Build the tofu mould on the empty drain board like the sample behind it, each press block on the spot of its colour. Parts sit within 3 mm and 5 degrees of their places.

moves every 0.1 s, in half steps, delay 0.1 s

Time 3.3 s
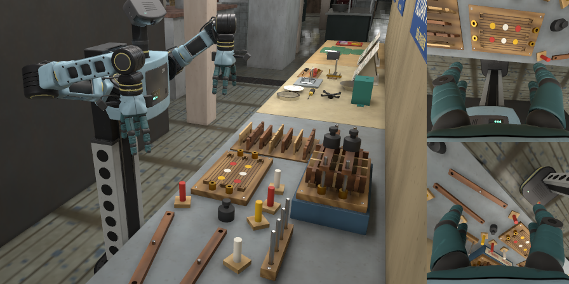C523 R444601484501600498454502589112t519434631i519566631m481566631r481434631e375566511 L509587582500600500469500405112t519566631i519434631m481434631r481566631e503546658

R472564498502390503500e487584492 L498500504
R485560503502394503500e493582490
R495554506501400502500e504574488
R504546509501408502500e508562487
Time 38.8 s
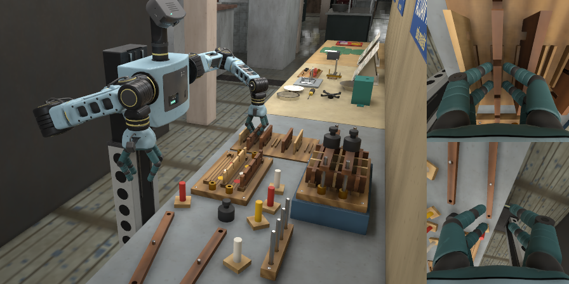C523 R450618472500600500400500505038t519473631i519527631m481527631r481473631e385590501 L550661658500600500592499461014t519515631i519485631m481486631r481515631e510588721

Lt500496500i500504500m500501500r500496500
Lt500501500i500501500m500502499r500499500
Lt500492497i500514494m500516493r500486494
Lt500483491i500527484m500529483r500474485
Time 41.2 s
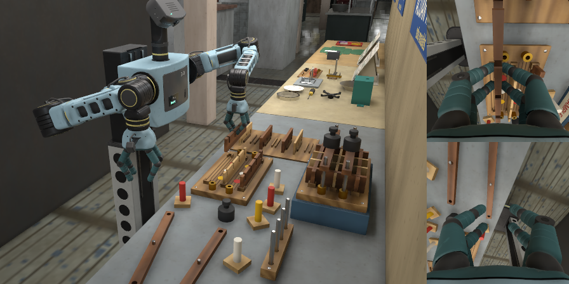C523 R450619472500600500400500505038t519473631i519527631m481527631r481473631e384590501 L523640608499600499592501461005t519511630i519489630m481490631r481511630e540569679

L426508377494500502500
L432518385
L445532406
L460546432
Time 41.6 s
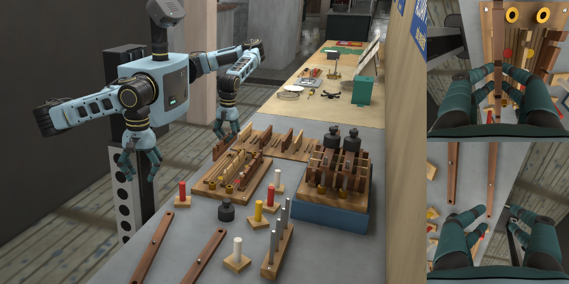C523 R450619472500600500400500505038t519473631i519527631m481527631r481473631e384590501 L512641588498600498592501461005t519511630i519489630m481490631r481511630e541569655

L477550460
L488544481
L493530494
L496516500
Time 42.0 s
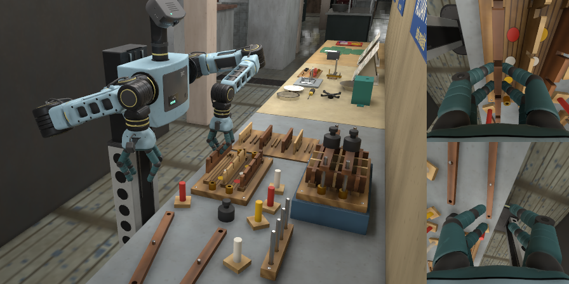C523 R450619472500600500400500505038t519473631i519527631m481527631r481473631e384590501 L505648577497600497592501461005t519511630i519489630m481490631r481511630e540573644

hold
hold
hold
hold
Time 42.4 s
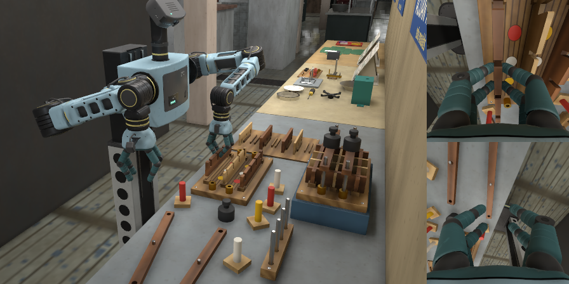C523 R450619472500600500400500505038t519473631i519527631m481527631r481473631e384590501 L505651576497600497592501461005t519511630i519489630m481490631r481511630e540574643

L500500504
L500502504
L500504504497502499500
L500506504
L500506504
L500508504
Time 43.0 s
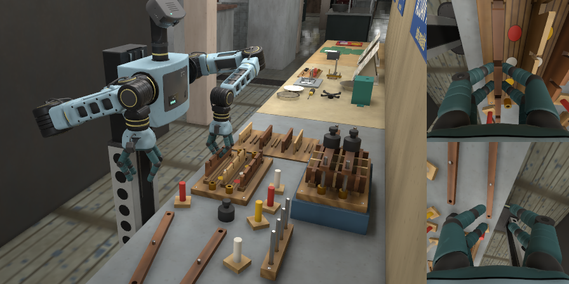C523 R450619472500600500400500505038t519473631i519527631m481527631r481473631e384590501 L505651576498600496592501460005t519511630i519489630m481490631r481511630e540574644

L500510504499500498500
L499512503
L500512504
L500510506
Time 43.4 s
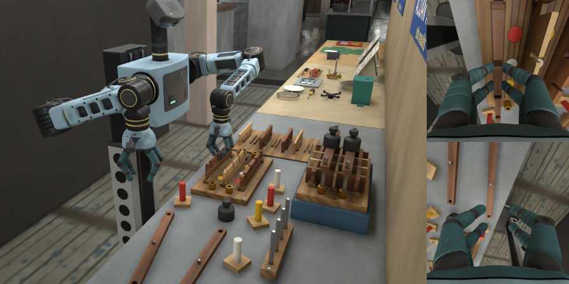C523 R450619472500600500400500505038t519473631i519527631m481527631r481473631e384590501 L505653577498600496592500460005t519511630i519489630m481490631r481511630e540575644

L501510508
L501510508
L500512504
L499512503504500498500t500480489m500534477
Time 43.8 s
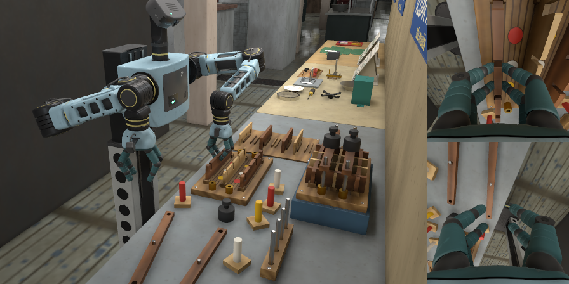C523 R450619472500600500400500505038t519473631i519527631m481527631r481473631e384590501 L505655577498600495592500460005t519511630i519489630m481490631r481511630e541575644

L498512501506500498500
L497510499506500498500
L497508499506500498500
hold
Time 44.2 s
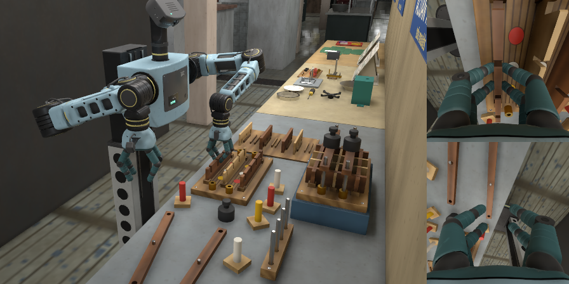C523 R450619472500600500400500505038t519473631i519527631m481527631r481473631e384590501 L505657577499600498592500460005t519511630i519489630m481490631r481511630e540576642

hold
hold
hold
L499498503
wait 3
L499500503t500487494i500521489m500522488r500478488
